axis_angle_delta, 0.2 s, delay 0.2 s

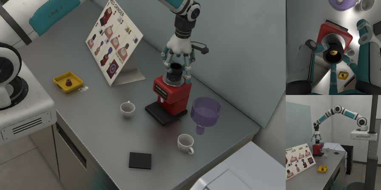R 729 17 251, 0 0 -100, -86 51 0, 48, tips 0 -30 146, 89 -29 145, 19 26 146, -19 27 146, -89 -29 145. Base. Camera -45 -662 975, 50 56 -66, 79 -60 9

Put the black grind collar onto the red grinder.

position: 0.1 0.0 -0.5; rotation: 0.11 -0.99 -0.11 0.1; gripper: 3.3; thumb: 0.0 2.6 -1.3; index: 0.0 0.0 0.0; middle: -1.6 -1.9 -1.2; ring: 1.6 -2.1 -1.2; little: 0.0 0.0 0.0
base: 0.0 0.0 0.0
